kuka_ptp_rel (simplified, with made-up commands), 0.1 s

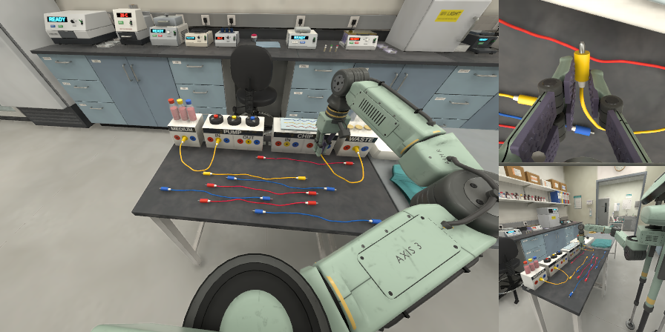R joints 68 102 -83 86 102 -97 7, 739 -223 83, 0 1 -100, 23 -97 -1, 12. Torso joints 580. Base. Head 5 47. Camera 235 7 509, 68 6 -73, 9 -100 0

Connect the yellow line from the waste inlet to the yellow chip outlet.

PTP_REL {A1 -0.46, A2 -0.37, A3 -0.57, A4 -0.86, A5 -0.55, A6 0.35, A7 2.77}
GRIP(0.5)
